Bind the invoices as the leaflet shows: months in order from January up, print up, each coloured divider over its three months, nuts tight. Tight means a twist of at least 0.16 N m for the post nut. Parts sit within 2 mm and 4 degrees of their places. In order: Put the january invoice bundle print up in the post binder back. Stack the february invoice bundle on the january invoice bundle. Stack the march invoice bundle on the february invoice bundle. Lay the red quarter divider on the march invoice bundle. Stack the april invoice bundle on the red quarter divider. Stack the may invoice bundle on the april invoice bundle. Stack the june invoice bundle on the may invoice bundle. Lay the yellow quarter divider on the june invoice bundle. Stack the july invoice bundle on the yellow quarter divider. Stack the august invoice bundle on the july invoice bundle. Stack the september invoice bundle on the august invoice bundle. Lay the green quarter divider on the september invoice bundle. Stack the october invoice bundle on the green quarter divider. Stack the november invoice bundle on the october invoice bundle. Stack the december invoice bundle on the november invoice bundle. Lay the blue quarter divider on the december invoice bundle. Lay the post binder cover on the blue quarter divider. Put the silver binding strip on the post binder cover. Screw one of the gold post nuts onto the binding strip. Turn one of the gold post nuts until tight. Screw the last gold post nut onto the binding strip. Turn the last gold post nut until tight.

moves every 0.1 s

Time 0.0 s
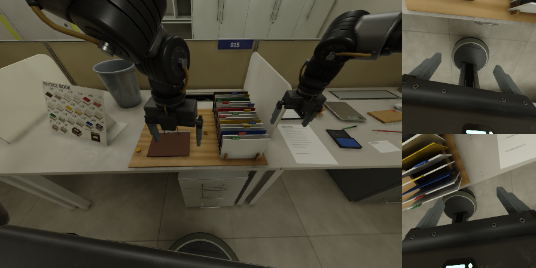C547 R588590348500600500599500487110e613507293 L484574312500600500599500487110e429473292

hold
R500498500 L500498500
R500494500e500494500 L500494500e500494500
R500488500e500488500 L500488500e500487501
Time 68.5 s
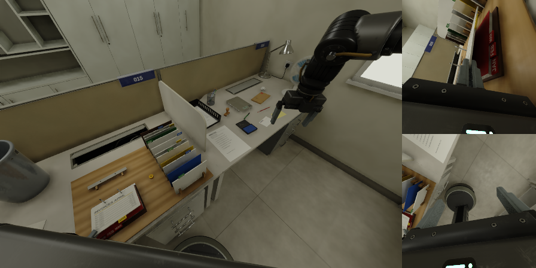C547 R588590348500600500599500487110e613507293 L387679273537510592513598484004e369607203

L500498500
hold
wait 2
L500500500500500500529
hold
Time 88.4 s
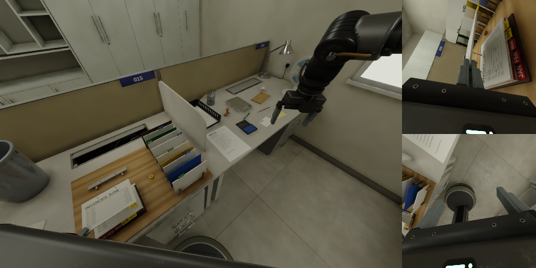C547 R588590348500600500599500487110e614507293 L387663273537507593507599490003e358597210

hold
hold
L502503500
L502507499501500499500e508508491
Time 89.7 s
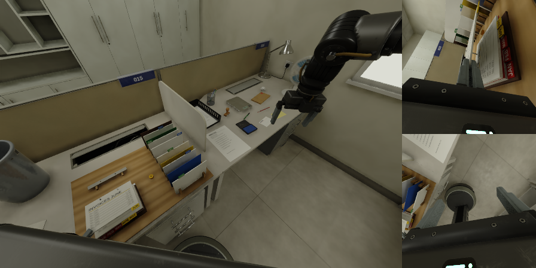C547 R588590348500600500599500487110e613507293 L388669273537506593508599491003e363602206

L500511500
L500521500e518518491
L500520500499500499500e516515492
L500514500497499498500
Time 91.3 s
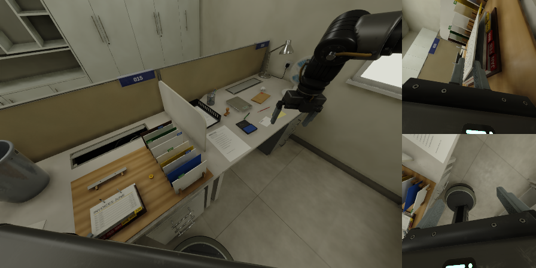C547 R588590348500600500599500487110e613507293 L386678269537508593510599487019e371608201

L494482481492500494500
L500474494489500491500
L506470507486500489494
L513469518485500488500
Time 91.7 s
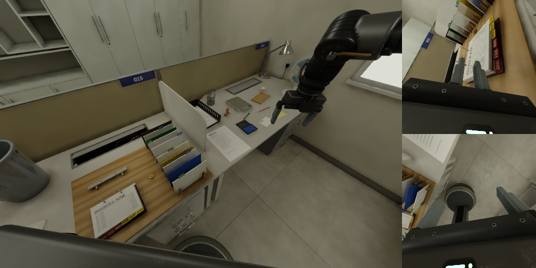C547 R588590348500600500599500487110e613507293 L385668266538518591522593472019e358591204

L519471525485500488500e465460550
L524474531484501488500e470469562
L525477536485501488500e477472566
L528480540485500489500e485477561
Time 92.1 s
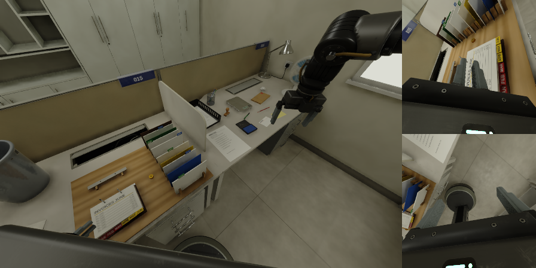C547 R588590348500600500599500487110e613507293 L395656279543532585537579451013e345576228

L529482541485500489500
L531484542486501489500
L532487542487501489500
L532489544487501490500
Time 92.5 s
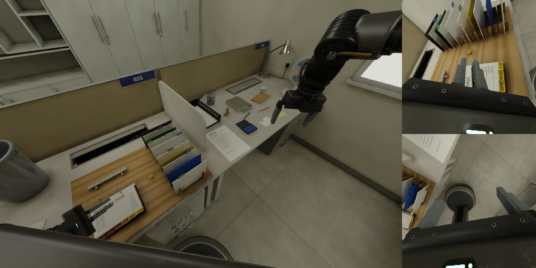C547 R588590348500600500599500487110e613507293 L408649297549542577549560436013e343568246

L532492544486501490500
L533494544485500489500
L533496544485500489500
L533499543485501489500
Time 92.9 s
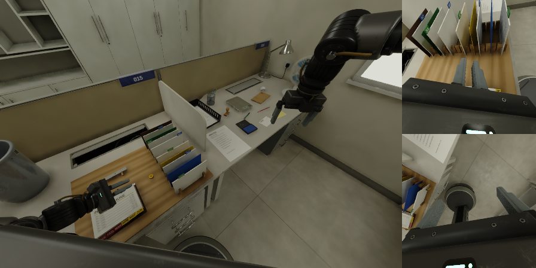C547 R588590348500600500599500487110e613507293 L423647316556549567556537426013e343568252

L533501542485501488500
L532504539484500488500
L530507535485500489500
L529512531488500491500
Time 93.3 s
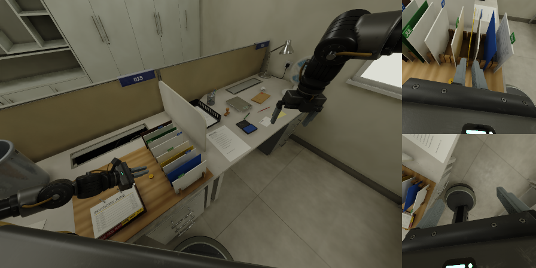C547 R588590348500600500599500487110e613507293 L437649332565552555560509421013e349586256

L528515526492500494500
L525515520496500498500
L522515516
L517513512
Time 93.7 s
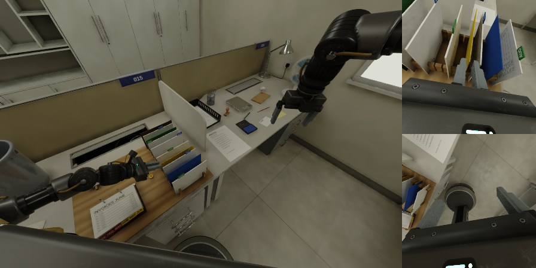C547 R588590348500600500599500487110e613507293 L448655341568553551560500420013e358602263

L513510510500500500500
L507505506
hold
hold
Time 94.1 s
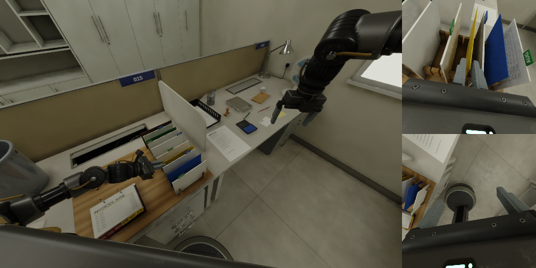C547 R588590348500600500599500487110e613507293 L451658344568553551560500420013e362606265

L500500499
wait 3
L500501500
hold
hold
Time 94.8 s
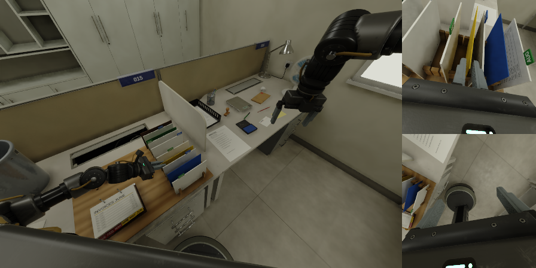C547 R588590348500600500599500487110e613507293 L451658344568553551560500420013e362607265

hold
L500500500500500500487
hold
hold
hold
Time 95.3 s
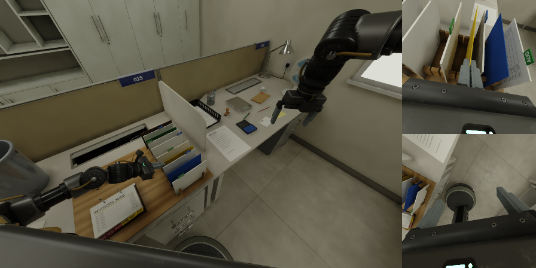C547 R588590348500600500599500487110e613507293 L451658344568553551560500420001e362607265

hold
hold
L497495497
L490487492
L482479486
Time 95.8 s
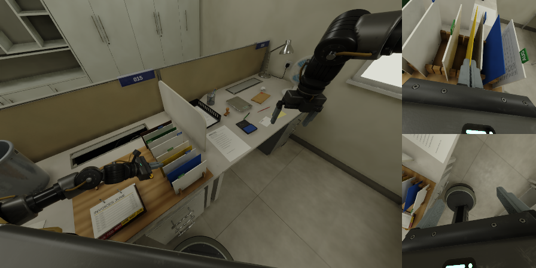C547 R588590348500600500599500487110e613507292 L448655342567553551560500420001e359604263

L476473482
L471470478
L467469475
L464471473
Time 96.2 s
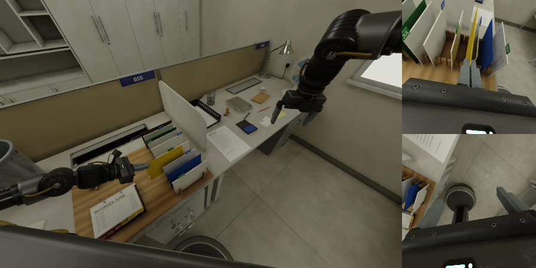C547 R588590348500600500599500487110e613507293 L435642332567553551560500420001e348583258

L462475470
L462481469
L460486469e503424521
L458491469
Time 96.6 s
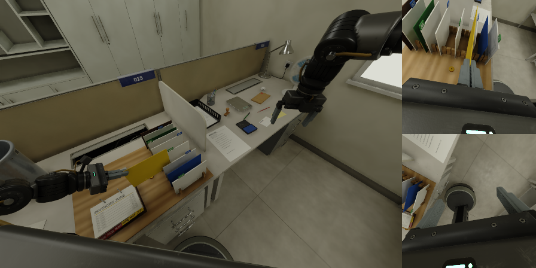C547 R588590348500600500599500487110e613507293 L418635319568553551560500420001e344547262

L457494469501500500500
L461497470504500503500
L471499475510500507500
L480501479514500510500
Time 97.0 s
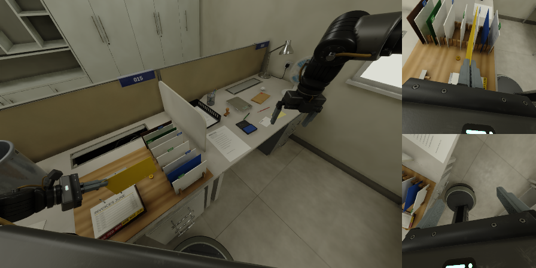C547 R588591348500600500599500487110e614507293 L404633307564553556559512420001e346535265

L484501480516500512500
L485502480516500512500
L486503479516500511500
L487505479516500511500
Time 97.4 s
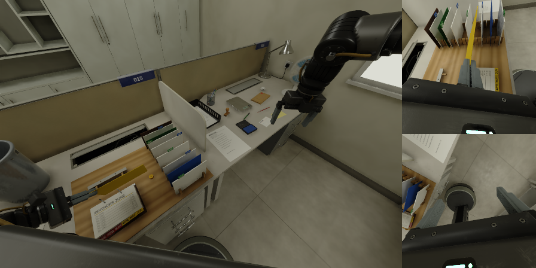C547 R588591348500600500599500487110e613507293 L397634298555548568555540427001e345540262

L488507479515499511500
L490510480515500511500
L491512479515500512500
L492513480515500512500
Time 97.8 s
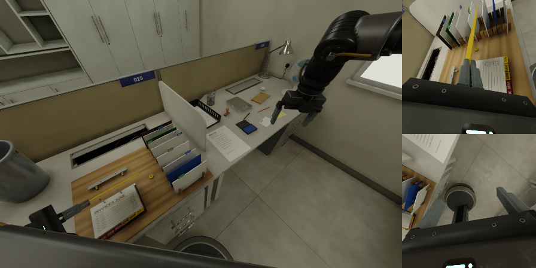C547 R588591348500600500599500487110e614507293 L393638291548542577547562437001e343553255

L492515480516500511500
L494515482515500510500
L496515485513500509500e502530472
L496513487511500508500e503523468
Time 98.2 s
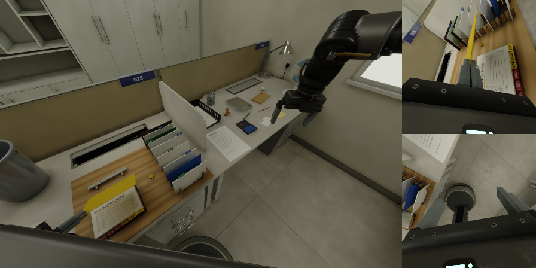C547 R588590348500600500599500487110e614507293 L391644283543531585535581453001e343568245

L494515485513499510500e506526461
L495519484515499511500e510530458
L497523485515500511500e515535455
L497524486515500511500e519534454
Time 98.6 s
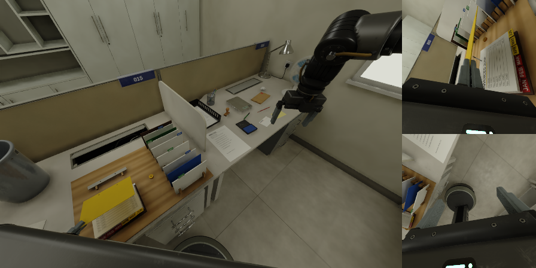C547 R588590348500600500599500487110e613507293 L388653276539518590520594473001e347581227

L497524489515499512500e524535455
L499524491515499512500e529536457
L500519495510500508500e523527471
L500513498e514515484
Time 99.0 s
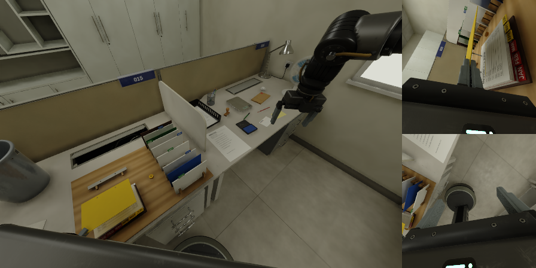C547 R588590348500600500599500487110e613507293 L388662273537506593507599490001e358595210

L500506500
hold
hold
hold
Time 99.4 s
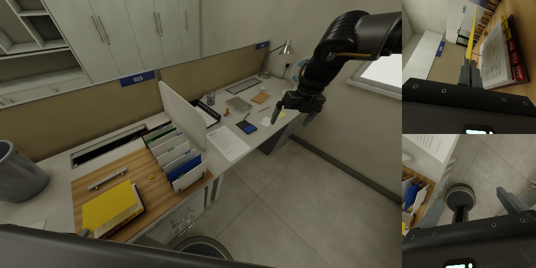C547 R588591348500600500599500487110e614507293 L388664273537507593507599490001e359596208

L500503500501499500500
L501507500
L501509500501500500500e509509491
L500509500e509508490
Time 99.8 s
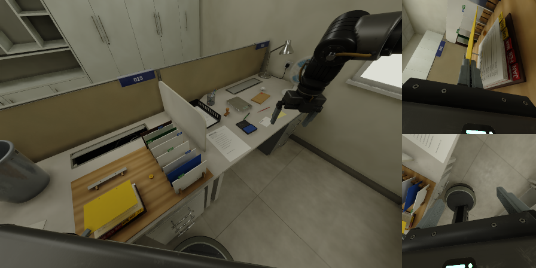C547 R588590348500600500599500487110e614507293 L388667273536506593507599491001e361599206

L500509500e508507492
L500508500e507507494
L500505500
hold
